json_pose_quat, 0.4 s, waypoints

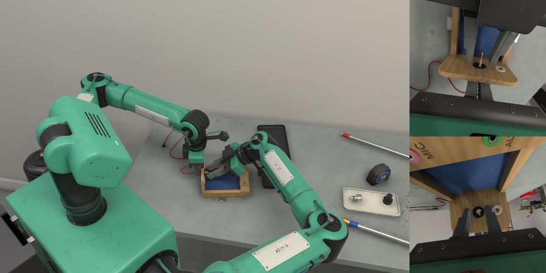R 519 123 65, -56 60 -57, -72 -69 -1, 28. L 488 154 69, 0 1 -100, -72 -70 0, 3. Base. Camera -95 -530 1047, 50 54 -68, 71 -71 -5
{"right": {"position": [0.519, 0.123, 0.065], "rotation": [0.187, -0.816, 0.346, 0.423], "gripper": 0.028}, "left": {"position": [0.488, 0.154, 0.069], "rotation": [0.003, -0.921, 0.390, 0.003], "gripper": 0.003}, "base": [0.000, 0.000, 0.000]}

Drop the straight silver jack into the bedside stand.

{"right": {"position": [0.519, 0.122, 0.065], "rotation": [0.183, -0.816, 0.348, 0.425], "gripper": 0.000}, "left": {"gripper": 0.000}}
